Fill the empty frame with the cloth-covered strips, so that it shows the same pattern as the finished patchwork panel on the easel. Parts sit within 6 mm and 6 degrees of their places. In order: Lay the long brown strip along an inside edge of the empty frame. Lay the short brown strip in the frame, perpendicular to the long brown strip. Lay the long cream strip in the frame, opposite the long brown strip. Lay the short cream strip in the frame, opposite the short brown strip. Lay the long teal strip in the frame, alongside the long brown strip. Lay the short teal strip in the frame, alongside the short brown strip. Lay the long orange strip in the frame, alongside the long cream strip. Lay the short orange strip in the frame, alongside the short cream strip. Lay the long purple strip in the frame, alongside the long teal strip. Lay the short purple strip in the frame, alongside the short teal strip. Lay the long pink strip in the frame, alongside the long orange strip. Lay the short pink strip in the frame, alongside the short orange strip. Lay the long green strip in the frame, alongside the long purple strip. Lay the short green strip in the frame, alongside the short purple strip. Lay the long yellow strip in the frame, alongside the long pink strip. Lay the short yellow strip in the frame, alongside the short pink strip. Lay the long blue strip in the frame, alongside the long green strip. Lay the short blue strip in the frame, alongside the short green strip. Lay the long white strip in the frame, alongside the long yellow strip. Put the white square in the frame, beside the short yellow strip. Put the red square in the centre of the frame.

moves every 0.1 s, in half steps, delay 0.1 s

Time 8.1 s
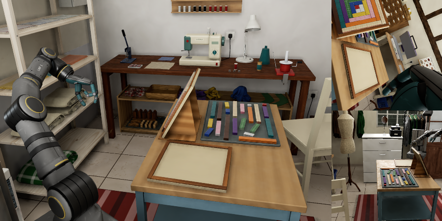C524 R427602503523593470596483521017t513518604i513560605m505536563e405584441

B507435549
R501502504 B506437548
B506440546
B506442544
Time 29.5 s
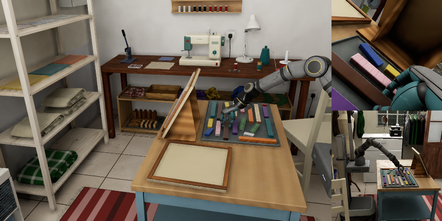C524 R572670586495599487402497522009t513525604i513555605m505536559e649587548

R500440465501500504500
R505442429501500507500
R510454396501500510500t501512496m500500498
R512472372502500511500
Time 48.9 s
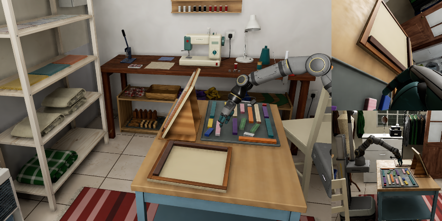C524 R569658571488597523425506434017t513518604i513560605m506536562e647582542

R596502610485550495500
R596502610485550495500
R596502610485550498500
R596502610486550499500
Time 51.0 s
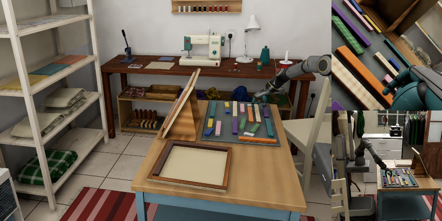C524 R622665625497600500402497519017t513518604i513560605m506536562e666588556

R499532501
R499528501
R500524503
hold
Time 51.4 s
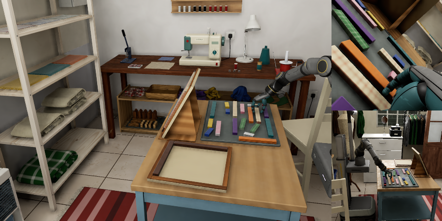C524 R622669625497600501402497519017t513518604i513560605m506536562e666589558

hold
R499504501
Rt500502500i500498500
Rt500504500i500496500
Rt500504500i500496500
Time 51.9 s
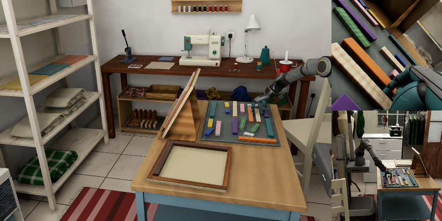C524 R622670625497600501402497519016t513519604i513559605m506536562e667590558

Rt500504500i500495500
Rt500504500i500496500
Rt500501500i500498500
Rt501505499i501494498m500501499
Rt501510497i502489496m500500497
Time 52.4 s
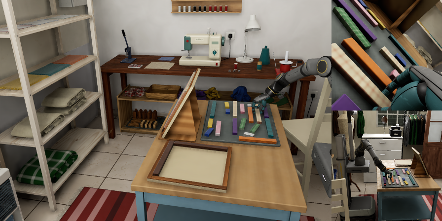C524 R622670625497600501402497519011t513523604i513556606m506536562e667590558

R497502503t501512496i502487496
R497490503t501513496m500500497
R497474500m500500497
R491454487500502497500
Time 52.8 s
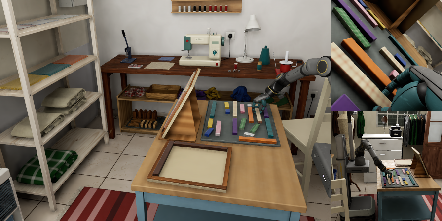C524 R622670625497600501402497519009t513524604i514554605m506536559e667590558

R479442468t501512497m500500497
R460444436499502496500
R445456409
R434474387499502496500m500500498
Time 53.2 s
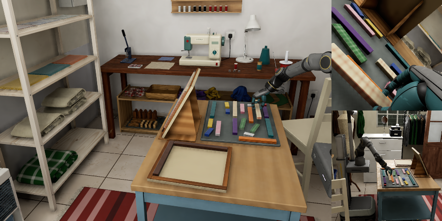C524 R617660617499600501402498520009t513524604i514555605m506536555e665581550

R428488378499502496500
R426496373497502494500
R424500371m500501499
R424502371497500494500
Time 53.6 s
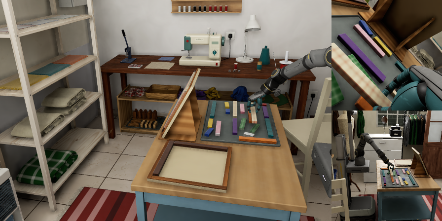C524 R607658599501600500402500522009t513524604i514555605m506537554e664574541

R426502373497502494500
R426502373
R426500373497502494500
R424500371
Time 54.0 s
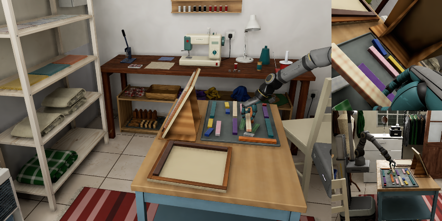C524 R595658578503600499403503522010t513524604i514555605m506537553e661570531

R424500371497502494500
R423500373
R423502373499502496500
R423502370499502496500
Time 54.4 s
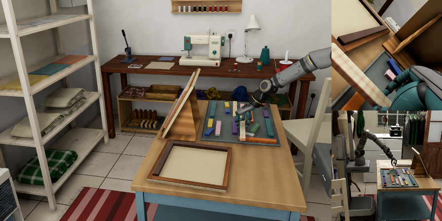C524 R584658558506600499403506523010t513524604i514555605m506537553e658568523

R423500370499502496500
R423500370499502496500
R423500370497502497500
R424502368497502497500
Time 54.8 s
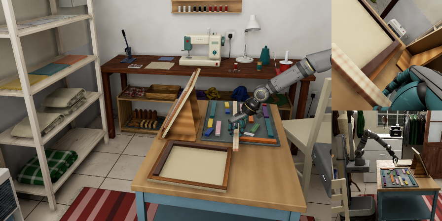C524 R572658537509600499403509524010t513524604i514555605m506537553e652568516

R423504370497502497500
R424506371499502496500
R425508375
R434512387500502497500
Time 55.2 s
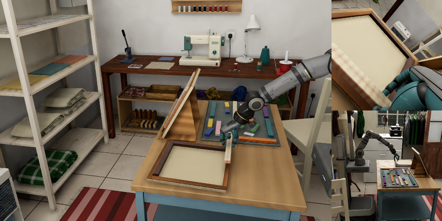C524 R560659516511599497404512525010t513524604i514555605m506537553e645571508

R441518402
R456522429499500499500
R466524452499500499500
R480518475
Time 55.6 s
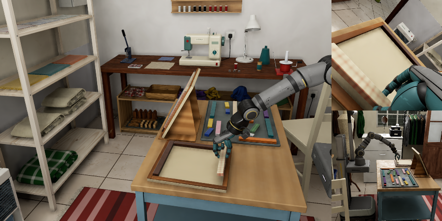C524 R552661500512599497404513525010t513524604i514555605m506537553e637576501

R488512490
hold
hold
hold
hold
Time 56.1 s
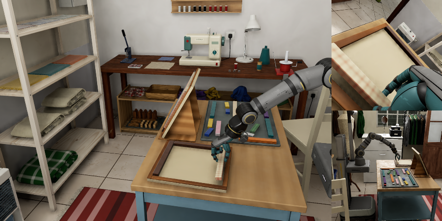C524 R550663498513599496404513526010t513524604i514555605m506537553e635578499

hold
hold
R494502503
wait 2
R494508503501502499500
R494516503
R496518501
R496518504500502500500
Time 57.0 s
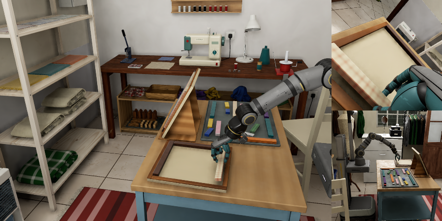C524 R550664498513599497404514526010t513524604i514555605m506537553e634579499

R497514506
R497512508
R495514507t502512497
R496520504t502509498i501491498
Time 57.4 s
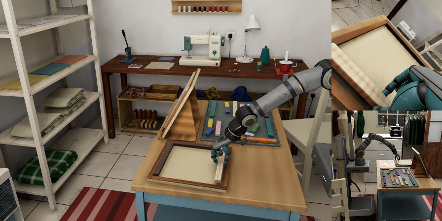C524 R551666499513599496405513527010t513524604i514555605m506537553e634580499

Rt500503499i500497499
Rt499499500i500501500
Rt499499500i500501500
R494504503t500498500i500502500
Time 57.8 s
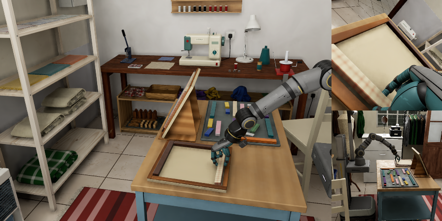C524 R551668499513599496405513527012t513522604i513556605m506537553e633580499

Rt500498500i500502500
Rt500498500i500502500
hold
R496502501t500499500m500500502
R496500498t500499500i500501500m500500505
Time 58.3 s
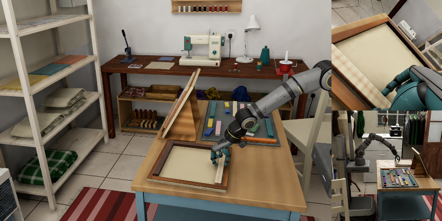C524 R551668499513599496405513527015t513520604i513558605m506537553e633580499

R497498497t500499500
R502498496t500499500i499501500m499500505
R506500497m499500504
R509500497t500499500m500499504
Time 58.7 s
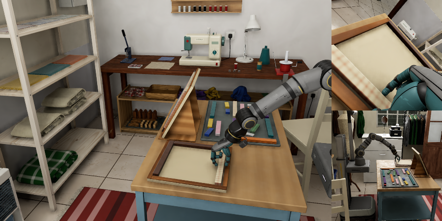C524 R551668498513599496405513527016t513519604i513559605m506537558e633580498

R506502497m500500502
hold
Rm500500501
hold
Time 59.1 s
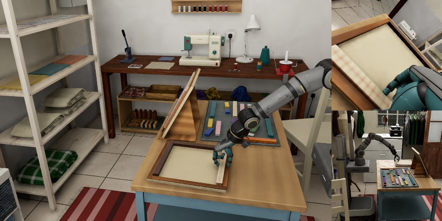C524 R553668497513599496405513527017t513519604i512560605m505536562e634579498

hold
R490500504
R483498505
R483484508503500500500
R490470512
R502456534506498500500
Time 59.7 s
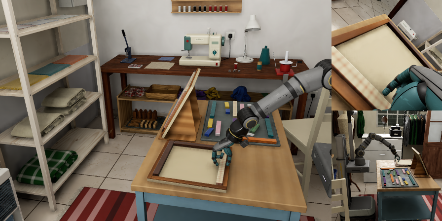C524 R551666498513599497405513527017t513519604i513560605m505536562e634579498

R513454564506498500500
R522462597508498500500
R531474621511498500500
R535488634511498500500
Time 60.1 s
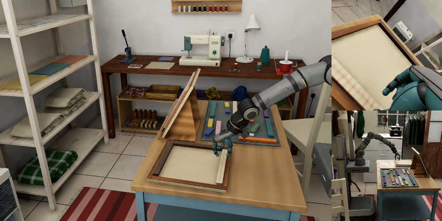C524 R553660506512599500404512527017t513519604i513560605m505536562e638576501

R537496640514498501500
R537500643513498499500
R537502643514498501500
R538502644511496500500
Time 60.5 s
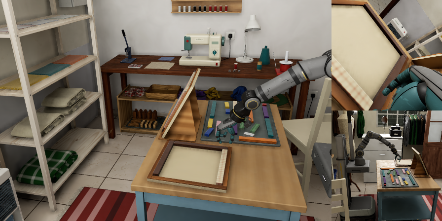C524 R560658528512599507404510526017t513519604i513560605m505536562e642573508

R538502644513496502500
R538502644513498502500
R538502644514498501500
R537502643514498501500
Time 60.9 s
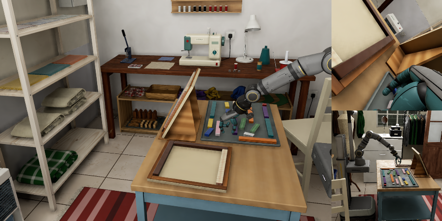C524 R567658551511598514403507525017t513519604i513560605m505536562e645572516

R538502644513498502500
R539502642513498502500
R539502642513498502500
R539502642513498502500
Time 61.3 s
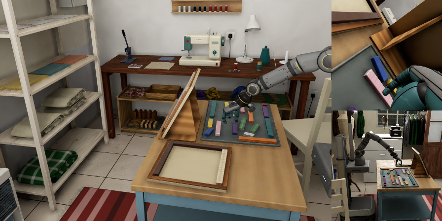C524 R574658574510597521403505524017t513519604i513560605m505536562e648573526

R537502643513498502500
R537502643513496502500
R537502643513496502500
R537504643511498503500
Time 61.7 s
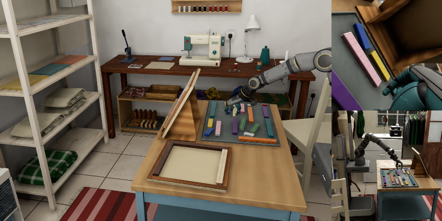C524 R581658597509596528403503523017t513519604i513560605m505536562e650577537

R537506643511498503500
R537508643511498503500
R537512640513498502500
R535518629511498503500
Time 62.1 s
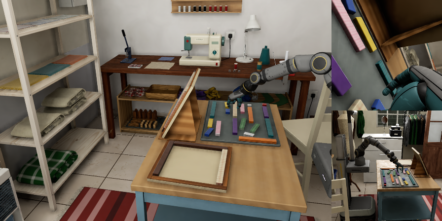C524 R588658622507593535402500521017t513519604i513560605m505536562e655587552

R530524612511498503500
R521528581
R512530554
R504524531503500500500
